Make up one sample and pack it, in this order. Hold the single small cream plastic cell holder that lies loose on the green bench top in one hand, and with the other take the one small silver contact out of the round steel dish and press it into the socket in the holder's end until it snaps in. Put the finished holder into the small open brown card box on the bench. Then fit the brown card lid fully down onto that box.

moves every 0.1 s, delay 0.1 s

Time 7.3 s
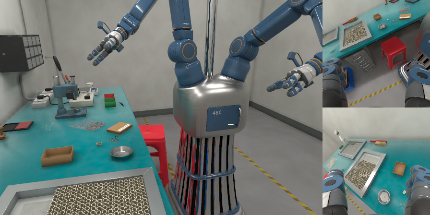C519 R440520470453551428439541568115t500428616i515570617m485570617e517441535 L605549439416554494508523597115t500572616i515429617m485429617e651471502

hold
R500502500 L500502500
R500508500e500508500 L500508500e500508500
R500516500e501517501 L500516500e500516501
R500522500e500521500 L500522501e500522500
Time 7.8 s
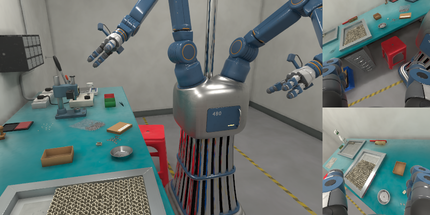C519 R440524470453551428439541568115t500428616i515570617m485570617e517444535 L605553439416554494508523597115t500572616i515429617m485429617e651474501

R500525500e497521497 L500525501e501523498
R500523500e498520498 L500523500e501522499
R500521500e499520500 L500521500e500520500
R500519501e501520501 L500518500e500519500
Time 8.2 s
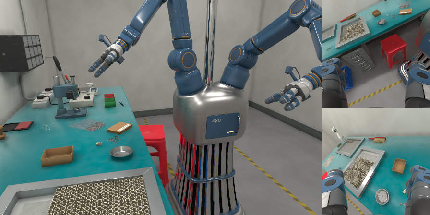C519 R440534470453551428439541568115t500428616i515570617m485570617e516453535 L605564439416554494508523597115t500572616i515429617m485429617e652484501

R500520501e500520500 L500519501e500520500
R500519500e500520500 L500519500e500519500
R500518500e501519501 L500518500e500519500
R500514500e504519503 L500514500e499517502
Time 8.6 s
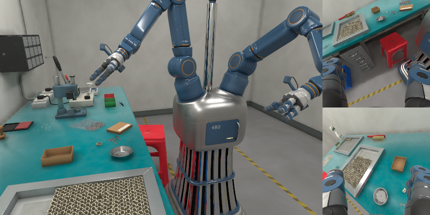C519 R440543470453551428439541568115t500428616i515570617m485570617e516462535 L605572439416554494508523597115t500572616i515429617m485429617e652493501

R500507501e504513503 Le499510503
hold
hold
hold
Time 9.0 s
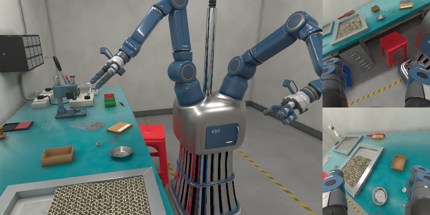C519 R440545470453551428439541568115t500428616i515570617m485570617e517466536 L605574439416554494508523597115t500572616i515429617m485429617e651495502

hold
R500500500
hold
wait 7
R500509498500502493500t500501500i500498500m500498500
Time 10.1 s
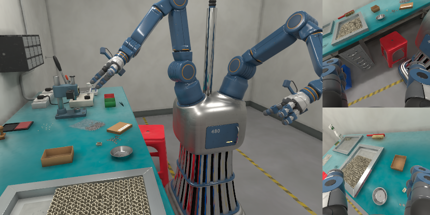C519 R440545470453551428439541568115t500428616i515570617m485570617e517465535 L605574439416554494508523597115t500572616i515429617m485429617e651495502

R499519495501503485500t500507500i500493500m500493500
R498522493502503482500t500512500i500488500m500488500 L499500500
R499522494501504482500t500511500i500489500m500489500
R500522495501504483500t500510499i500490499m500490499
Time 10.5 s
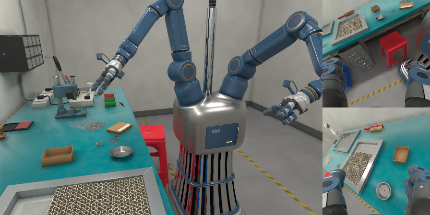C519 R440553468463561430453552571102t500437617i515561618m485561618e509467532 L605574439416554494508523597115t500572616i515429617m485429617e651495502

R500523495502504483500t500510499i500490499m500490499
R499524496503505483500t500511499i500489499m500489499
R499524497504506483500t500512497i500488497m500488497
R499524498505507484500t500512495i500487495m500487495
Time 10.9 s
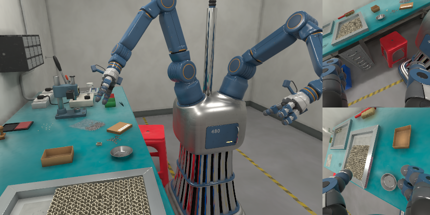C519 R440563466475572435473559576078t500449616i515549617m485549617e500469526 L605574439416554494508523597115t500572616i515429617m485429617e651495502

R499525499506508484500t500513493i500487493m500487493
R499526500507508485500t500513494i500487494m500487494
R498526501508508486500t500512496i500488496m500488496
R498525503509509487500t500511498i500489498m500489498
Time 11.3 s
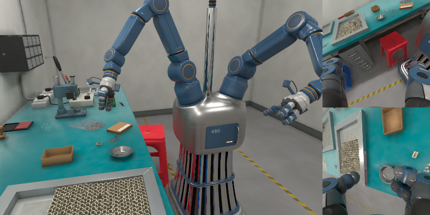C519 R439575465487582445496555583048t500464609i515534610m485534610e491473519 L605574439416554494508523597115t500572616i515429617m485429617e651495502

R498526504509510488500t500506499i500494499m500494499
R498526504510511490500t500505500i500495500m500495500
R497526505511511491500t500505500i500495500m500495500
R495525507512511492500t500501500i500500501m500500501
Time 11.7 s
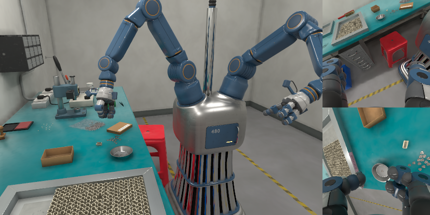C519 R438586467495591459518541590032t500472608i515526609m485526609e483478513 L605574439416554494508523597115t500572616i515429617m485429617e651495502

R494525508512512493500t500504498i500497499m500497499
R493524508512513495500t500502500i500498500m500498500
R493524508513513496500t500503499i500498499m500498499
R493523508514512497500t500505498i500496498m500496498
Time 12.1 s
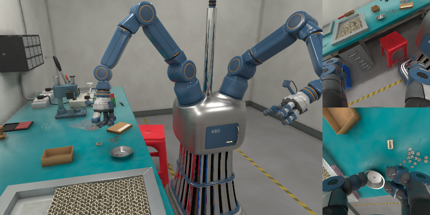C519 R435598470498597478537521590026t500475607i515524609m485524609e478485504 L605574439416554494508523597115t500572616i515429617m485429617e651495502

R493522508513512498500t500501500i500499500m500499500
R493520508511511499500t500502499i500498499m500498499
R495516507510508499500t500498501i500500501m500500501
R497509504506505499500t500498501
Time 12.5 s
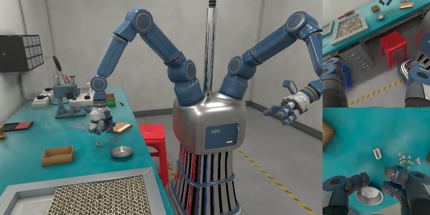C519 R433606473499600495552505585022t500478607i515522608m485522608e476491495 L605574439416554494508523597115t500572616i515429617m485429617e651495502

hold
Rt500499501
L500500501
R500501500
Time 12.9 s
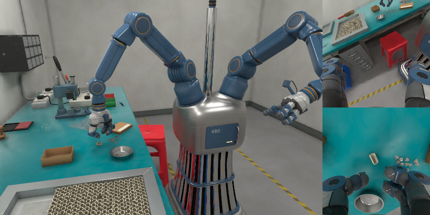C519 R432609474500600500555500583024t500476607i515522609m485522609e476493492 L605574439416554494508523597115t500572616i515429617m485429617e651495502

R499509500
R498518500
R498520500
R499517501
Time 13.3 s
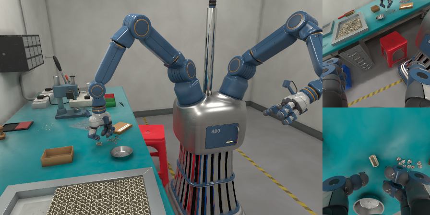C519 R431614474500600500555500583024t500476608i515522609m485522609e473497490 L605574439416554494508523597115t500572616i515429617m485429617e651496502

R500513501e492509500
R501511500
R500508500
R500506500
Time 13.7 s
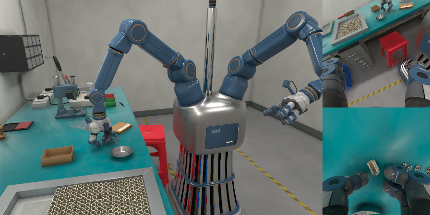C519 R431619474500600500555500583024t500476608i515522609m485522609e471500489 L605574439416554494508523597115t500572616i515429617m485429617e651496502

R500505500
R500504500
hold
hold
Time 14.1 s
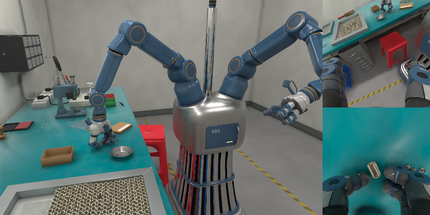C519 R431621474499600499555501583023t500477607i515522609m485522609e470502489 L605574439416554494508523597115t500572616i515429617m485429617e651496502

Rt500501501i500497500m500497500
Rt500503501i500495500m500495500
hold
Rt500504501i500495500m500495500
Rt500504501i500495500m500495500
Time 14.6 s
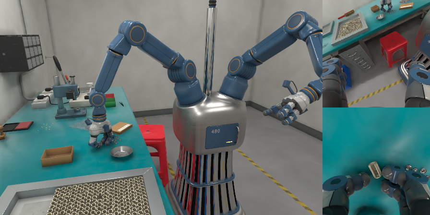C519 R431621474499600499555501583017t500479607i515518609m485518609e470501489 L605574439416554494508523597115t500572616i515429617m485429617e651496502

Rt500504500i500495500m500495500
Rt500505500i500494501m500494501
Rt500505500i500494502m500494502
Ri500493501m500493501
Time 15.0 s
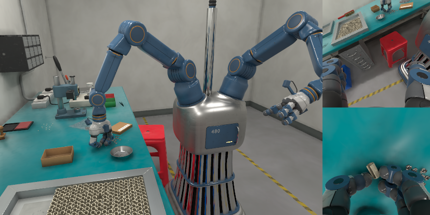C519 R431621474499600499555501583008t500482607i515513610m485513610e470501489 L605574439416554494508523597115t500572616i515429617m485429617e651496502

Rt500500501i500499500m500494500
Rt500501499i500500499m500500499
Rt500502498i500499498m500500499
Rt500503498i500498498m500501499
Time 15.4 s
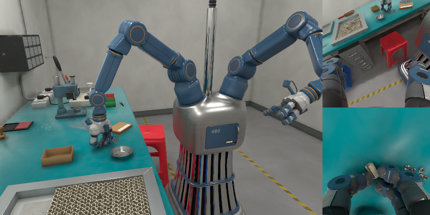C519 R431621474500600500555501583004t500484608i515511611m485508610e470501489 L605574439416554494508523597115t500572616i515429617m485429617e651496502

Rm500500499
Rt500502499i500498499
hold
hold
R500496501 L490502502503499503500t500495500i500506500m500506500
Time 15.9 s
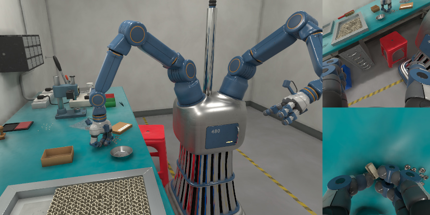C519 R431621474500600500555500583003t500484607i516511610m485508609e470502489 L605574439416554494508523597115t500572616i515429617m485429617e651496502

R500488501 L479506504505498506500t500489500i500511500m500511500
R500479500 L470508505507497508500t500488500i500512500m500512500
R502472499499501499500t500500501i499499500m500501501 L465509506509496510500t500489499i500510499m500510499
R507469495497505495500 L462511507510495511500t500490499i500511499m500511499
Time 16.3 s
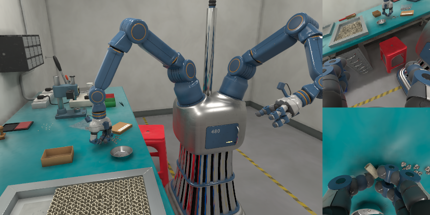C519 R431616474500600500555500583002t500485607i516510610m485508609e472498490 L597576440412547495503516599101t500563616i515439618m485439618e651498499

R512470490494509492500 L461511508511495512500t500489500i500511500m500511500
R514477487492511490500t500501499i500499500 L460511508511496512500t500488500i500512500m500512500
R515485486492512489500m500500501 L460511508510496511500t500488500i500512500m500512500
R515489486492513489500i500498500m500499500 L460511508510495511500t500488500i500512500m500512500
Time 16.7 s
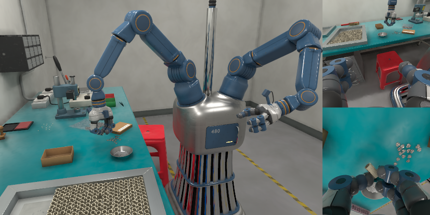C519 R436604470510599491565501576002t500485608i515510610m485509610e476491496 L579582443405532496495499600077t500551616i515451617m485451617e651506492

R516489487492513489500t500501499 L461511508511495512500t500488500i500512500m500512500e496526482
R516489487492512489500t500501500m500499500 L461511507511495512500t500488500i500512500m500512500
R515489486492512489500 L460511507510496512500t500488500i500512500m500512500
R515490487492512490500 L460511508510496511500t500497499i500502499m500502499
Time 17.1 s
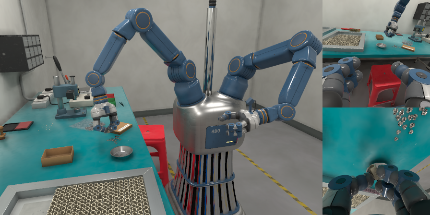C519 R444598463524594474580496560001t500485607i515509611m485508610e476488500 L559587447401513492490479597047t500535616i515466618m485466618e648521482

R516489487491512490500 L461511508510495511500t500492497i500507498m500507498
R516489487491513489500m500499500 L461511508510495512500t500496500i500504500m500504500
R515489487492513489500t500502499i500498500 L460511507510495512500t500495499i500504499m500504499
R515489487492512490500 L460511507511495511500t500491497i500508498m500508498
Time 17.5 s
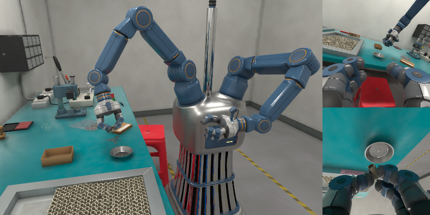C519 R451593457531585457589489544001t500485607i516509611m485508611e477487503 L541592451401497487489462592034t500528615i515472617m485472617e644540476

R516489487492512489500 L460511508511495511500t500501500i500500501m500500501
R516489487491512489500m500499500 L460511508510495512500t500497499i500503499m500503499e475544492
R515490487491512490500i499497498 L460511507510495512500t500504502i500498501m500498501
R516490486492512490500 L460511508510495511500
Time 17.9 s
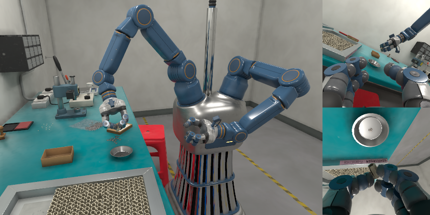C519 R457589452534574443593481531000t500485607i516509612m485507611e477485504 L525597454404484479490447584028t500525614i515475617m485475617e636555473

R516489487492512489500t500502499m500499500 L461511507510495511500
R516489487492512489500 L460509505510496512500i500499501m500499501
R516489487492513489500 L460505502511495512500
R516489487492513490500 L462499496511495511500e458520504
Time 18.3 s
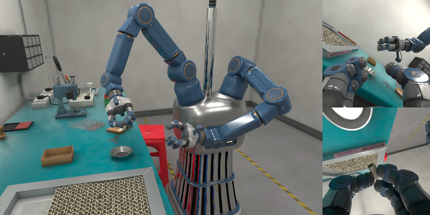C519 R465584445532559426593467514000t500485608i516509612m485507611e478484506 L505602457410470468497431573032t500528616i515473617m485473617e617578474

R516489487491512490500 L464493491510495511500e453504501
R516490486491512490500 L467487487509496510500e456493500
R514491487493511490500 L472484484508497509500e461486500
R509494493496506494500 L479485485506497507500e468485500
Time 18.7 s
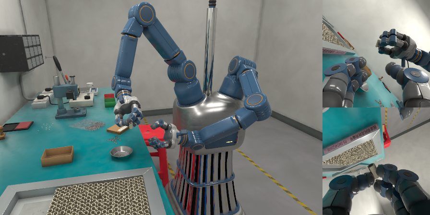C519 R472579439525544414588453501000t500486608i516509612m485506611e479483506 L489598452418462457505421561032t500528616i515473618m485473618e597576474

L484487488505497505500e475488501
R500499500499500500500 L488490490504498504500e482490501
L492492493503499503500e487493501
L495496497
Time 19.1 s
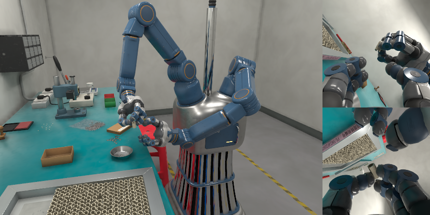C519 R473578438523541412587450500000t500486608i516509612m485506611e479483505 L483593447422459452509418556032t500528616i515473618m485473618e590572475

L499497499500499501500
R500500501 L500500500
Ri498497498 L500500500
L499499500500500499500t500498500i500503500m500503500
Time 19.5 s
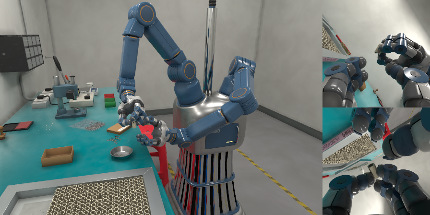C519 R473578438523541412587450500000t500486608i516509612m485506611e479484505 L482592446423458451510417555032t500528616i515473618m485473618e588572475

L497495496498499495500i500502499m500502499
L494492492497497491500t500494498i500505498m500505498
L491490490497497489500t500499500i500501500m500501500
L490490490497498491500t500497499i500503499m500503499
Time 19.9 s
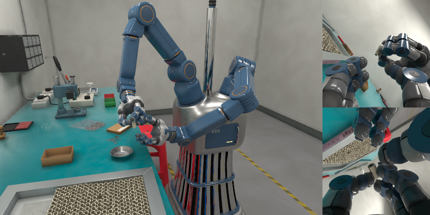C519 R473578438523541412587450500000t500486608i516509612m485506611e479484505 L480590444421464450500418558026t500525615i515476617m485476617e588566474

L491492491498498495500t500501501i500500501m500500501
L492494493t500499500i500501500m500501500
L494495496500500499500t500502501i500499501m500499501
L496497497t500501501
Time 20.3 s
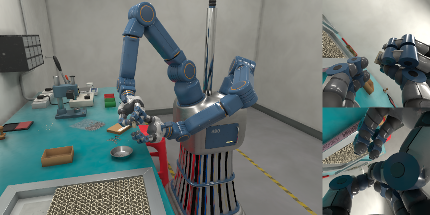C519 R473578438523541412587450500000t500485608i515509612m485506611e479484505 L476587440420468449494420560025t500524615i515477617m485477617e585563474

L497498498
hold
hold
hold
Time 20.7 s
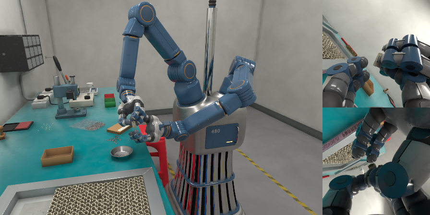C519 R473578438523541412587450500000t500485608i515509612m485506611e479483505 L475586440420469449493420560027t500526616i515476618m485476618e585563474

L500498499500499504500
L500498499500499506500
L500498500500499504500t500499500
hold
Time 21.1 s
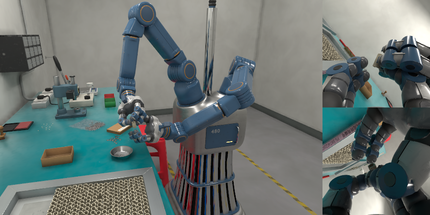C519 R473578438523541412587450500000t500485608i515509612m485506611e479483505 L475586440422464448497420560026t500525616i515476618m485476618e583566475

hold
Lt500497500i500503500m500503500
Lt500495500i500505500m500505500
R500500501500500500500 Lt500494500i500505500m500505500
L500500499t500494500i500506500m500506500
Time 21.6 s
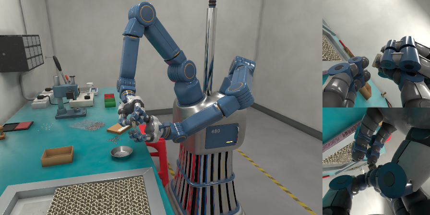C519 R473578438523542412587450499000t500485608i515509612m485506611e479483505 L475586440423464448497420560020t500522617i515479618m485479618e583566475

Ri499496497 Lt500500499i500506500m500506500
Li500506500m500506500
Li500507502m500507502
L500500499500500500500i500508502m500508502
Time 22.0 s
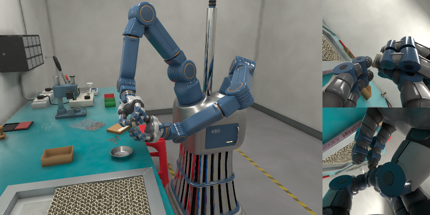C519 R473578438523542412587450499000t500485608i515509612m485506611e479483505 L475586440423464448498420560015t500523616i515485619m485485619e583566475

Li500508500m500508500
Li500508498m500508498
L500499500t500497499i500503498m500503498
Lt500495498i500503498m500502498
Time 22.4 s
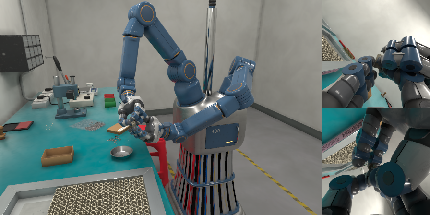C519 R473578438523542412587450499000t500485608i515508611m485506611e479483506 L475586440423463448498420560010t500523616i515490621m485492619e583566475

hold
Lt500495498
hold
hold
Li500504498
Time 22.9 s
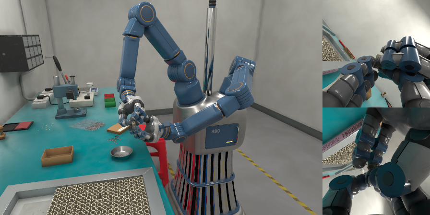C519 R473578438523542412587450499000t500485608i515508611m485506611e479483505 L475586440423463448498420560008t500522616i515489620m485493618e583566475

hold
Lm500501500
hold
Li500503499
hold
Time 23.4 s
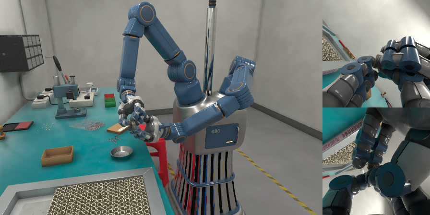C519 R473578438523542412587450499000t500485608i515508611m485506611e479483505 L475586440423463448498420560008t500522616i515489620m485493618e583566475

hold
hold
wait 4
Rt500503498i501496498
hold
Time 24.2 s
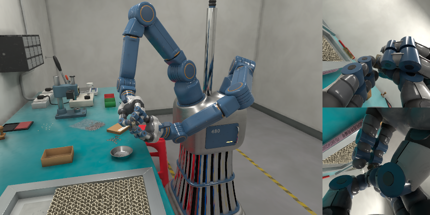C519 R473578438523542412587450499000t500485608i515508611m485506611e479483505 L475586440423463448498420560008t500522616i515489620m485494618e583566475

hold
hold
hold
hold
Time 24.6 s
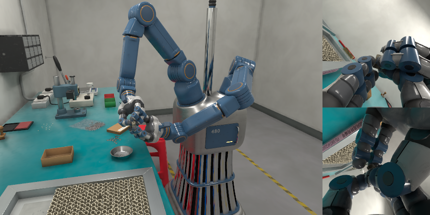C519 R473578438523542412587450499000t500485608i516508611m485506611e479483505 L475586440423463448498420560008t500522616i515489620m485494618e583566475

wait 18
Rt501500500i500498500 Li499503498
hold
Ri499498500 Li499503499
hold
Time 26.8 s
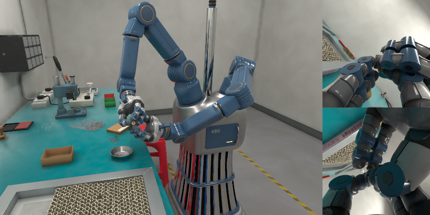C519 R473578438523542412587450499000t500484609i515508613m485506611e479483505 L475586440423463448498420560007t500521616i515489620m485494618e583566475

Li500503499
Ri500498500
hold
hold
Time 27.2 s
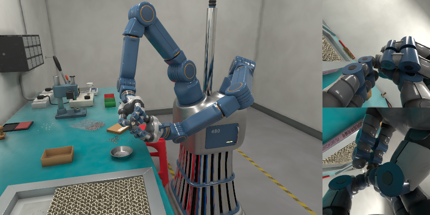C519 R473578438523542412587450499001t500484609i515508614m485506611e479483505 L475586440423463448497420560007t500521616i515490620m485494618e583566475

Ri501498500
hold
Ri502498500
hold
hold
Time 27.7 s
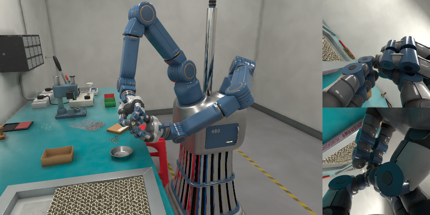C519 R473578438523542412587450499001t500484609i516508614m485506611e479483505 L475586440423463448497420560007t500521615i515490620m485494618e583566475

hold
hold
Ri499498500 L500500499500502503500
Ri498498500 L499500499500503506500
